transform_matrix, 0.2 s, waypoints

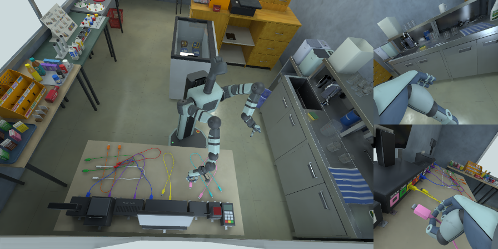R 550 -390 103, 33 -30 -90, -67 -74 0, 0, tips 15 30 90, 17 44 92, 5 37 54, -8 35 48. L 461 315 134, 42 0 -91, 0 -100 0, 81, tips 13 10 103, 18 -89 104, 3 -89 105, -11 -90 102. Base. Camera 755 -703 1336, -43 35 -83, 48 87 12
right matrix: 0.662 -0.673 0.330 0.550 -0.603 -0.740 -0.298 -0.390 0.445 -0.002 -0.896 0.103; gripper: 0.000; thumb: 0.015 0.030 0.090; index: 0.017 0.044 0.092; middle: 0.005 0.037 0.054; ring: -0.008 0.035 0.048
left matrix: 0.907 0.000 0.421 0.461 0.002 -1.000 -0.004 0.315 0.421 0.005 -0.907 0.134; gripper: 0.081; thumb: 0.013 0.010 0.103; index: 0.018 -0.089 0.104; middle: 0.003 -0.089 0.105; ring: -0.011 -0.090 0.102
base: 0.000 0.000 0.000

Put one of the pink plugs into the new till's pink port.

right matrix: 0.735 -0.561 0.381 0.549 -0.496 -0.828 -0.263 -0.412 0.463 0.004 -0.886 0.093; gripper: 0.001; thumb: 0.016 0.034 0.088; index: 0.017 0.039 0.089; middle: 0.005 0.037 0.055
left matrix: 0.907 0.000 0.422 0.462 0.002 -1.000 -0.004 0.314 0.422 0.004 -0.907 0.135
base: 0.000 0.000 0.001
